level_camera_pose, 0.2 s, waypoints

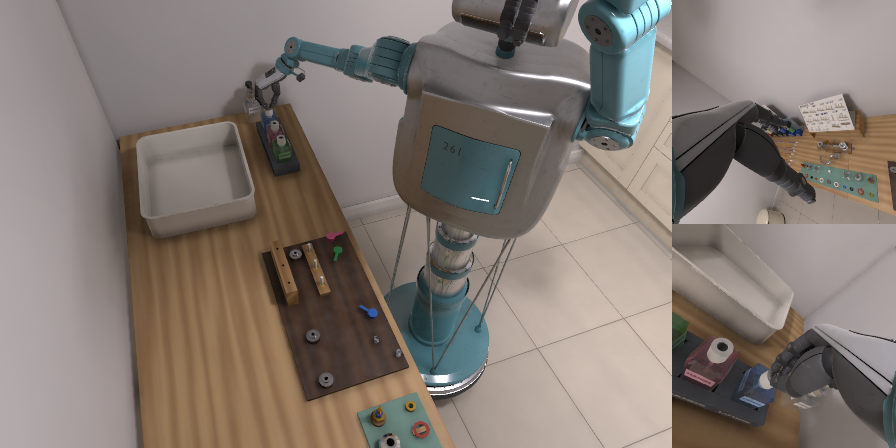R -237 998 1441, -7 100 -1, -98 -7 -16, 3, tips 15 35 124, 24 52 125, 6 54 125. L 214 266 556, -9 98 -16, 46 19 87, 96, tips 15 12 123, 21 -106 124, 4 -106 125. Base. Camera 1133, 0 75 66, 100 0 0
R441750610493600499402493484003t500500500i500500500m500500500 L554566389491598484546519587096t500500500i500500500m500500500 B500500500

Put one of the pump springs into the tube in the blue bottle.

R441750610493600499402493484000t500505499i499497499m500495498
